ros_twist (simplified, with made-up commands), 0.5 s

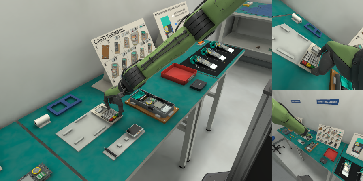R 320 -598 852, 0 1 -100, 1 -100 -1, 34, tips 16 13 125, 15 79 126, 6 45 63, -10 43 55. Base. Camera 804 -78 1443, -63 -52 -57, -64 77 0

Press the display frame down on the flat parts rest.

twist: {linear: {x: 0.000, y: 0.000, z: 0.000}, angular: {x: 0.00, y: 0.00, z: 0.00}}
gripper: {position: 0.038}
thumb: {thumb_x: 0.000, thumb_y: -0.003, thumb_z: 0.000}
index: {index_x: 0.000, index_y: 0.006, index_z: 0.000}
middle: {middle_x: 0.000, middle_y: -0.003, middle_z: 0.022}
ring: {ring_x: 0.000, ring_y: -0.006, ring_z: 0.019}
cmd_vel: {linear: {x: 0.000, y: 0.000}, angular: {z: 0.000}}
